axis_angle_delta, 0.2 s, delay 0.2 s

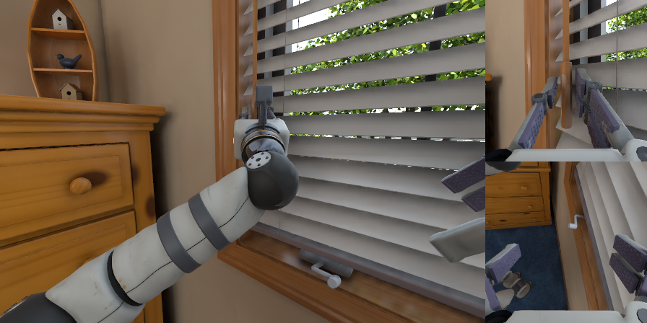R 321 -234 1130, 60 32 -73, 58 -81 12, 120. L 595 -78 1245, 92 -6 39, -7 -100 0, 26. Camera 143 -9 1220, 98 -10 -17, -10 -100 0

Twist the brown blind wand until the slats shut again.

right position: 0.0 0.0 0.0
left position: 0.0 0.3 0.0; rotation: -0.01 0.00 -1.00 19.3
